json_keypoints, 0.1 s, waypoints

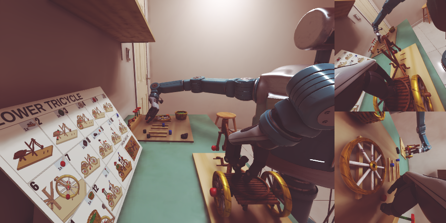R 342 -718 834, 54 -20 -82, 34 94 0, 18, tips 15 23 124, 16 70 126, 6 43 74. L 584 -81 891, 0 -1 -100, 29 96 -1, 0, tips 15 -38 124, 16 -57 125, 6 -44 74. Base. Camera 923 10 1121, -69 -67 -25, -69 72 -1
{"right": {"points": [277.4, -694.4, 931.6, 335.8, -735.9, 833.5, 348.9, -699.8, 833.6], "thumb": [15.3, 23.4, 124.2], "index": [15.6, 70.4, 125.8], "middle": [6.4, 43.3, 74.3]}, "left": {"points": [583.7, -80.3, 1011.1, 587.1, -71.8, 891.0, 581.3, -91.0, 891.2], "thumb": [14.7, -38.0, 124.2], "index": [15.9, -57.2, 125.3], "middle": [6.2, -43.5, 74.3]}, "base": [0.0, 0.0, 0.000]}

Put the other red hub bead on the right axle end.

{"right": {"points": [279.2, -695.1, 921.1, 337.4, -736.4, 822.8, 350.5, -700.3, 822.9], "thumb": [15.2, 23.4, 124.2], "index": [16.2, 70.2, 125.9], "middle": [6.3, 43.5, 73.8]}, "left": {"points": [585.1, -80.8, 994.5, 588.6, -68.5, 874.4, 580.9, -93.7, 874.5], "thumb": [16.7, -34.7, 125.3], "index": [14.1, -68.9, 127.8], "middle": [6.1, -43.7, 74.6]}, "base": [-0.4, 0.0, 0.000]}
